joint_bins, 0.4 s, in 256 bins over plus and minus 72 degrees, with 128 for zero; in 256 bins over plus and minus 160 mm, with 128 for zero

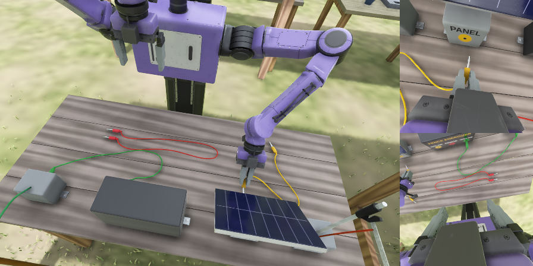R joints 142 25 81 99 98 119 -147, 357 -31 422, 0 0 -100, 0 -100 0, 94. L joints 147 69 5 128 36 45 -119, 477 334 66, 54 -1 -84, -2 -100 0, 12. Torso joints 740. Base. Camera 823 177 772, -60 -4 -80, -16 99 6

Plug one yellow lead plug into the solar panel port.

128 128 128 128 128 128 128 255 118 123 136 121 130 124 131 1 128 128 128 128
